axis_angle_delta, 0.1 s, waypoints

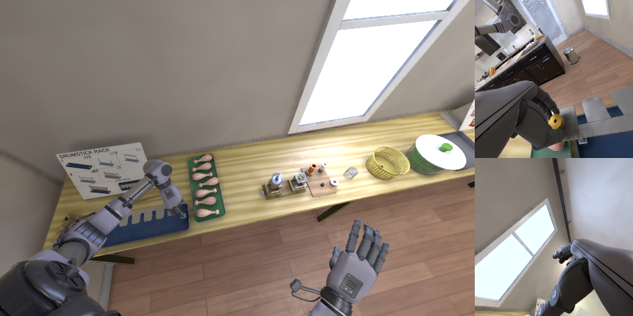R 447 -165 519, 89 -5 -45, 45 1 89, 96, tips 15 -12 123, 26 105 124, 5 106 125, -16 106 122, -40 102 103. L 275 432 196, 0 0 -100, 43 90 0, 24, tips 14 -27 124, 22 -67 126, 5 -65 125, -12 -43 55, -28 -41 51. Base. Camera 218 38 1043, 45 30 -84, 55 -83 0

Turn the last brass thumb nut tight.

right position: 0.0 0.0 0.0; rotation: -0.18 0.00 -0.98 0.1; index: 0.0 0.0 0.0; ring: 0.0 0.0 0.0
left position: -0.1 -0.1 0.0; rotation: 0.00 0.00 1.00 24.7; gripper: 3.4; thumb: 0.1 0.6 0.0; index: 0.0 -0.4 0.0; middle: 0.0 -0.6 -0.1; ring: 0.0 0.1 0.5; little: 0.0 0.2 0.4
base: 0.0 0.0 0.0
